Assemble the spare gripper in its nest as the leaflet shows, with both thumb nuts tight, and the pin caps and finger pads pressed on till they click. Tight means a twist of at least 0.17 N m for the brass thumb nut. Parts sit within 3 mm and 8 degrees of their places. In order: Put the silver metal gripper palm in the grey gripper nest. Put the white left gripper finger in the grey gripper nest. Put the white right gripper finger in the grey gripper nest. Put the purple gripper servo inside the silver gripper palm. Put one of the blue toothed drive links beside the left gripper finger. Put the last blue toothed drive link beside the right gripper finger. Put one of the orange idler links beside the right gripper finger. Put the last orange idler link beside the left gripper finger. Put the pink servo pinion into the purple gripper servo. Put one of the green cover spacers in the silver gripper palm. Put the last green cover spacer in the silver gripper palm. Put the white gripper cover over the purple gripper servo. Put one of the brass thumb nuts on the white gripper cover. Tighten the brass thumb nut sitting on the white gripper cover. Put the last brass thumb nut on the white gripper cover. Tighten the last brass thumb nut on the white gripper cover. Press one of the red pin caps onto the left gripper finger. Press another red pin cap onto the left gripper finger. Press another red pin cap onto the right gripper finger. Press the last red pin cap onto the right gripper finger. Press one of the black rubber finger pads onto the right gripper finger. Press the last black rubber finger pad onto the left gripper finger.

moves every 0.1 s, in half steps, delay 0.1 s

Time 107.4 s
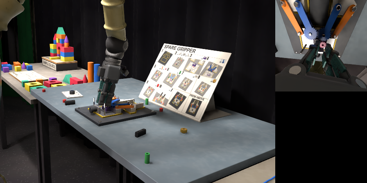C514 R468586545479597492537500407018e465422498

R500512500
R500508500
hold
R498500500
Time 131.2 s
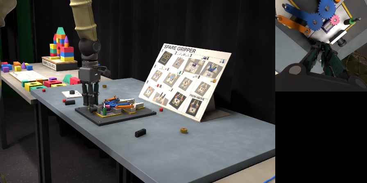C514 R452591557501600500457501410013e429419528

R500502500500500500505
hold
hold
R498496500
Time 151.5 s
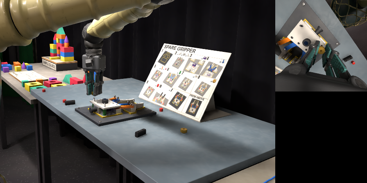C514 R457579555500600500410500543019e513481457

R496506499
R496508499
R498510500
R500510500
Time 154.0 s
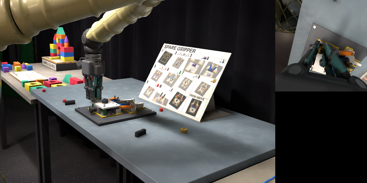C514 R456584555500600500581500558019e512478461

R498502502500604500500
R498502502500604500500e497494504
R498502502500604500500
R498502502500604502500e498494502
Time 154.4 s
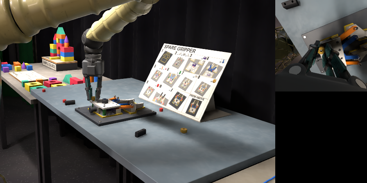C514 R456584555500600500599500484019e512476461

R498502502500602500500e500494502
R498502502502602500500
R498502502502604500500e495488503
R498502502500604500500e497492504
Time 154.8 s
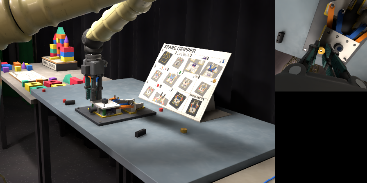C514 R456584555500600500559500419019e511474462

R498502502500602500500
R498502502502602500500e495488505
R498502502502596500500
R498502502502560500500e498496502
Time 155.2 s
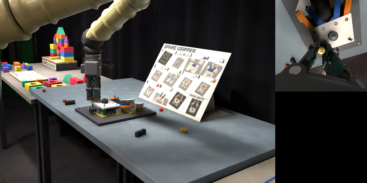C514 R456584555500600501485501401019e510471463

R498502502500522500500
hold
hold
R500500500500500500500
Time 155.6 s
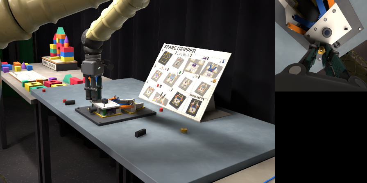C514 R456584555501600501459501409019e509470463

hold
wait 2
R498500502500458500510e502506500
R498502502500418500500e504512499
R498502502500404500500e507516497
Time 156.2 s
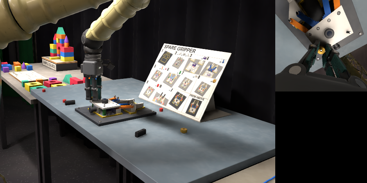C514 R456584555500600501478501402026e509470463

R500500502500402500500
R500500500500400500500e505512495
R500500500500400500500e505516495
R500500500498400500500e504514499
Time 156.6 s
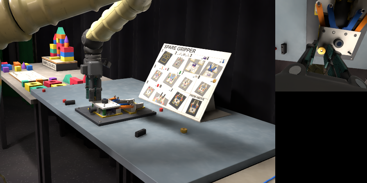C514 R456584555500600501550501414029e511473462

R500498500498400500500
R498500500500402500500e505512495
R498500500500400500500
R500500500500400500500e505512497
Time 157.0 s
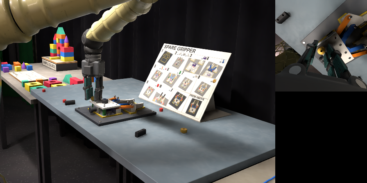C514 R456584555500600500596500472029e511476462

R500500502500400500500
R500500500500400500500e503508496
R500498500500400498500e505514495
R498500500500400500500
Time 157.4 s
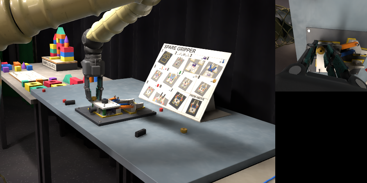C514 R456584555500600500589500545029e512477461

R500500500500400500500e502508498
R500500502500400500500
R500500500500402500500e503510496
R500500500500400500500
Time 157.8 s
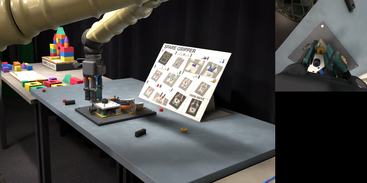C514 R456584555500600500534500594029e513479461

R500500500500400500500e503510496
R498500500500400500500
R498500500500402500500e503510496
R500498502500400500500
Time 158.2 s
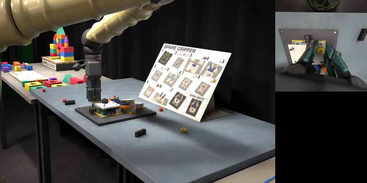C514 R456584555500600500460500592029e513481460

R500500500500400500500e505510493
R500500500500402500500
R500500500500400500500e503508496
R500500500500400500500e503510496
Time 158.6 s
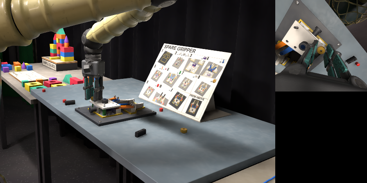C514 R456584555500600500413500548029e514483459

R498500500500400500500e503510496
R498500500500418500471
R500500502500460500500
R500498502500508500500
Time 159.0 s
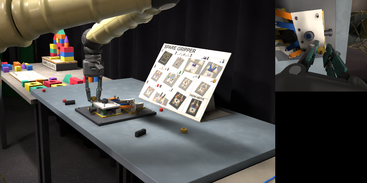C514 R456584555500600500403500477019e514484459

R500498502500556500500e500500500
R500498502500588500500
R500498502500598500500e497492504
R500498502500600500500e500498500
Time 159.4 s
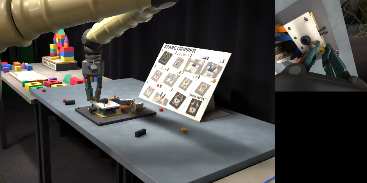C514 R456584555500600500402500522019e514483459

R498498502502600498500
R498498502500600498500e500492502
R498498502500600500500
R498498502502600500500e498494500
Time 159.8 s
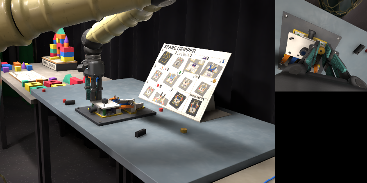C514 R456584555501600500444500583019e514482460

R498498502500600500500
R498498502500602500500e500494500
R498498502500604500500
R498498502500604500500e500494500
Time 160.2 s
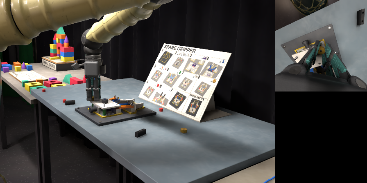C514 R456584555501600500516500599019e513480460

R498498502500604500500
R498498502502604500500e498492500
R498498502500604500500
R498498502500604500500e498494502
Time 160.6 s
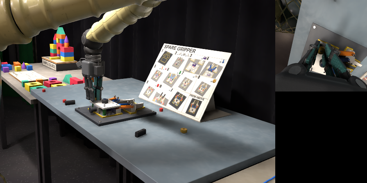C514 R456584555500600500581500558019e512479461

R498498502502604500500
R498498502502604500500e498492498
R498498502500604500500
R498498502500604500500e498492502
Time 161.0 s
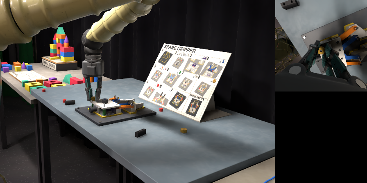C514 R456584555500600500599500483019e512477461

R498498502500604500500
R498498502502602500500e498492500
R498498502502604500500
R498498502500604500500e498490500
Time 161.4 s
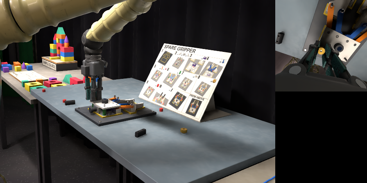C514 R456584555500600500558500419019e511474462

R498500502500600500500
R498500502502598500500e496490501
R498500502502600500500e498492500
R498500502502580500500
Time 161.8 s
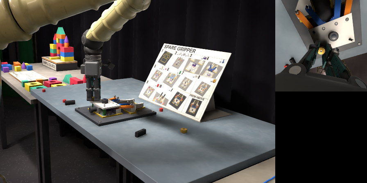C514 R456584555500600500486500401019e510472463

R498500502502540500500
hold
hold
R500500500500500500500
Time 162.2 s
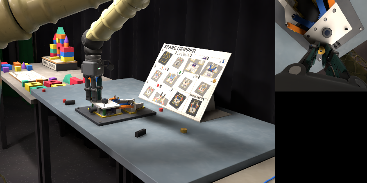C514 R456584555500600500459500409019e509470463

hold
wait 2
R498500502502456500510e503506496
R498500502502414500500e505512495
R498500502500402500500e505514497
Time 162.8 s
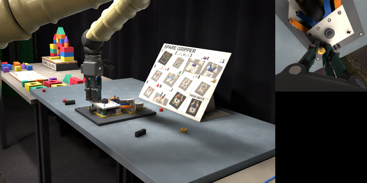C514 R456584555500600501480501402028e510471463

R500500502500402500500e505512497
R500500500500400500500e505512495
R500498500500400500500e505512497
R498500500500400498500e505512497
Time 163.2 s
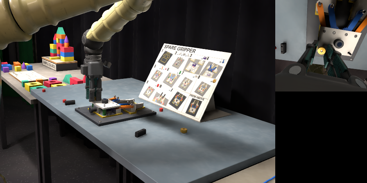C514 R456585555500600501552501415029e511473462

R500500500500400498500e502510498
R500500500498400500500e505510497
R500498500498402500500
R498500500500400500500e502508498
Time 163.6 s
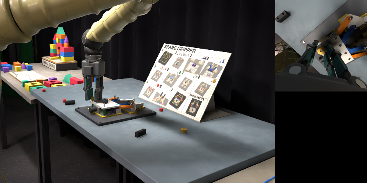C514 R456584555500600500596500474029e512476462

R498500500500400500500e505514497
R500500500500400500500
R500500502500400500500e502506500
R498500502500400498500e505512497
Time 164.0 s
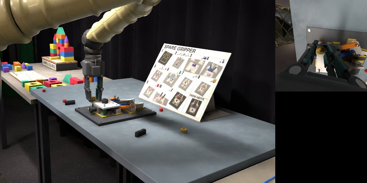C514 R456584555500600500588500547029e512477461

R500500500500400498500
R500498500500400500500e503508494
R500498500500400500500
R500500500500402500500e503510496
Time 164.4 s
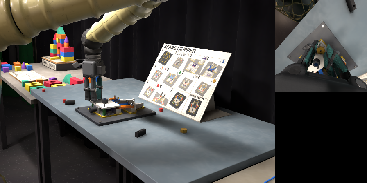C514 R456584555500600500532500595029e513479461

R500500500500402500500e505514495
R500500500500400500500
R500500500500400500500e503508496
R498500500500400500500
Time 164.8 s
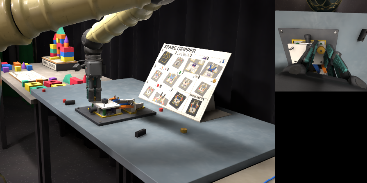C514 R456584555500600500458500591029e513481460

R500500500500400500500e500508500
R500498502500400500500e502508498
R500500502500402500500e502510498
R498500500500402500500
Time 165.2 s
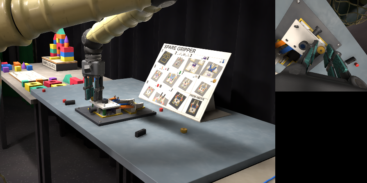C514 R456584555500600501407500538029e514483459

R498500498500400500500e500506498
R500500500500420500471
hold
R500500500500514500500e500502500
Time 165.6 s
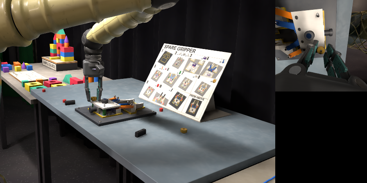C514 R456584555500600501403500476024e514484459

R498498500500560500500e500500500
R498498500500590500500e497496504
R498498502500600500500e497494506
R498498502500600500500
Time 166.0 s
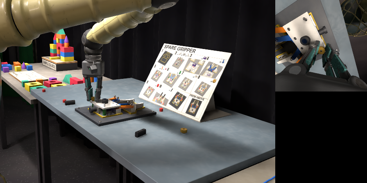C514 R456585555500600501403500524019e514483459

R500498502500598500500e497492504
R500498502500598500500e500498502
R500498502500600500500
R498498502500600500500e497492504
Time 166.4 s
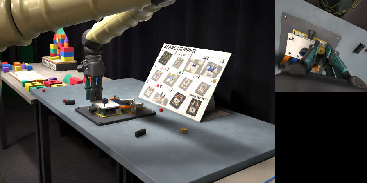C514 R456585555500600500445500583019e514482459

R498498502500600500500
R498498502500602500500e497494504
R498498502500604500500
R498498502500604500500e500494500
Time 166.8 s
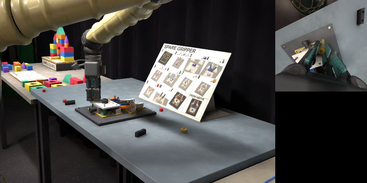C514 R456585555501600500518500598019e513480460

R498498502500604500500
R498498502500604500500e500494500
R498498502500604500500
R498498502502604500500e495492503
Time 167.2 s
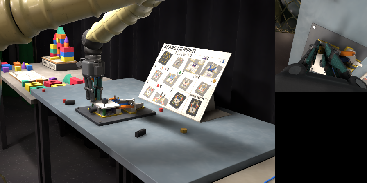C514 R456585555500600500576500565019e512479461

R498498502502604500500e498494500
R498498502500604500500
R498498502500604500500e497492504
R498498502500604500500
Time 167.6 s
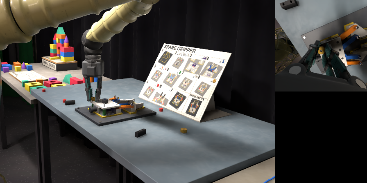C514 R456585555500600500598500482019e512476462

R498498502502604500500e496492501
R498498502502604500500
R498498502502604500500e496490501
R498498502502604500500e498494500
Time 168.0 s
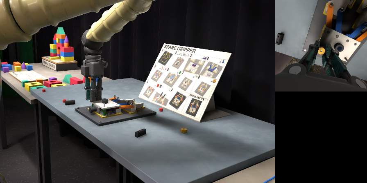C514 R456585555500600500557500418019e511474462

R498498502502602500500
R498498502502600500500e496490501
R498498502502598500500
R498498502502576500500e498494500
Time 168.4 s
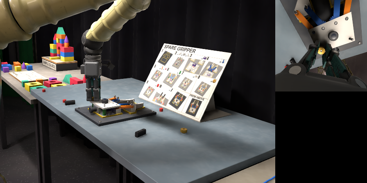C514 R456585555500600500484500401019e510472463

R498498502502536500500
R498498502502510500500
hold
hold
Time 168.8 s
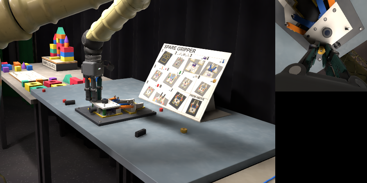C514 R456585555500600500459500409019e510471463

R498498502502456500510
R498498502500414500500e505510495
R498498502500400500500
R500500502500400500500e507516493
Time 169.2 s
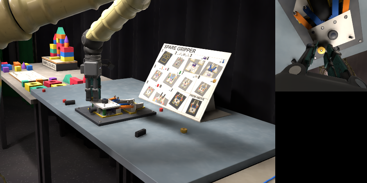C514 R456584555500600500498500400029e510471463

R500500500500400500500
R500502498500400500500e505514495
R500500500500400500500e505514495
R500500500500400500500
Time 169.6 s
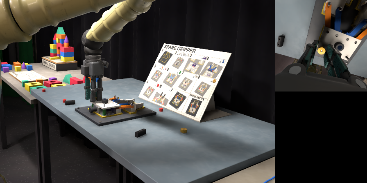C514 R456585555500600500568500426029e511474462

R500500500500402500500e505510497
R498500500500402500500
R500500500500400500500e505512497
R500498502500398498500e505512497
